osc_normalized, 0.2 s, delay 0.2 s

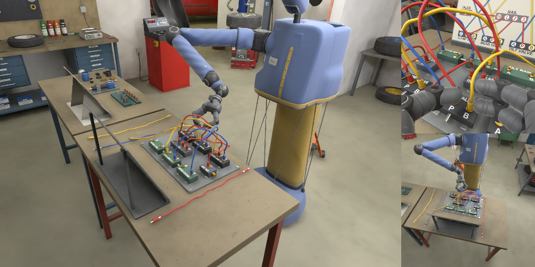R 738 -6 125, 83 35 -44, 38 -92 -1, 16, tips 0 -20 159, 15 18 160, -15 18 160. Base. Camera 1512 997 830, -52 -68 -51, -80 60 1

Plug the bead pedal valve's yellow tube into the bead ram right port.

[-0.014, -0.008, 0.062, -0.007, 0.072, -0.023, 0.80, 0.000, 0.000, 0.000, 0.000, 0.000, 0.000, 0.000, 0.000, 0.000, 0.000, 0.000, 0.000]
